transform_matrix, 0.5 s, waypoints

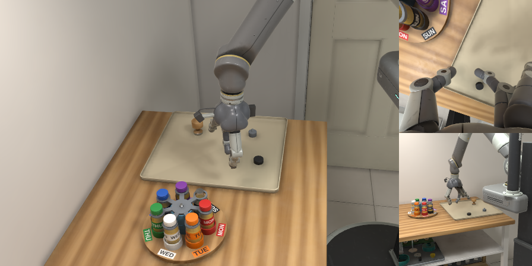R 601 64 101, 6 3 -100, 15 -99 -2, 41, tips 0 -33 176, 30 125 157, 0 31 178, -30 123 158. Camera 649 1055 864, 3 -82 -57, -100 2 -8
matrix: 0.987 0.151 0.062 0.601 0.150 -0.988 0.031 0.064 0.066 -0.021 -0.998 0.101; gripper: 0.041; thumb: 0.000 -0.033 0.176; index: 0.030 0.125 0.157; middle: 0.000 0.031 0.178; ring: -0.030 0.123 0.158

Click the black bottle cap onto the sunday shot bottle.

matrix: 0.999 0.013 0.034 0.510 0.012 -1.000 0.019 -0.013 0.034 -0.019 -0.999 0.057; gripper: 0.042; thumb: 0.000 -0.034 0.176; index: 0.030 0.124 0.157; ring: -0.030 0.125 0.157
